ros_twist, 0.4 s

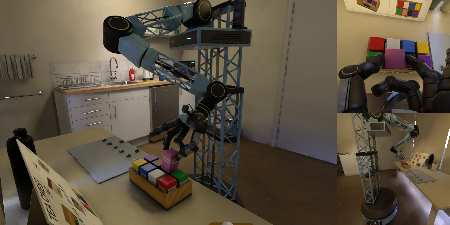R 381 430 154, 70 14 -70, 31 -94 12, 42, tips 0 -31 176, 30 115 165, 0 35 180, -30 -26 119. Base. Camera 648 1061 481, -35 -90 -25, -93 37 -2

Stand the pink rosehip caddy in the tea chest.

twist: {linear: {x: 0.007, y: 0.005, z: -0.039}, angular: {x: -0.02, y: -0.01, z: -0.01}}
gripper: {position: 0.027}
thumb: {thumb_x: 0.000, thumb_y: 0.000, thumb_z: 0.000}
index: {index_x: 0.000, index_y: 0.000, index_z: 0.000}
middle: {middle_x: 0.000, middle_y: 0.000, middle_z: 0.000}
ring: {ring_x: 0.000, ring_y: 0.000, ring_z: 0.000}
cmd_vel: {linear: {x: 0.000, y: 0.000}, angular: {z: 0.000}}
